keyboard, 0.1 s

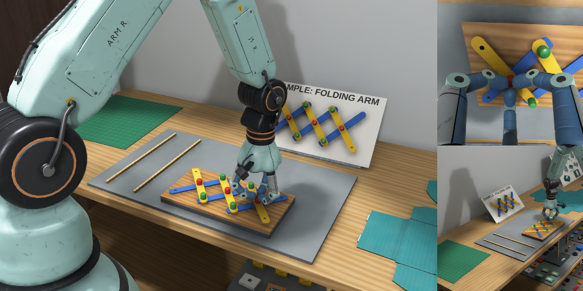R 80 569 804, -1 100 -1, -53 0 85, 8, tips 0 -12 131, 11 6 132, -11 6 131. Base. Camera 618, -1 47 88, 100 1 0

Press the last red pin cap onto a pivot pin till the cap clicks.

> f3 x8 thumb 0 0 -1 index -1 0 -1
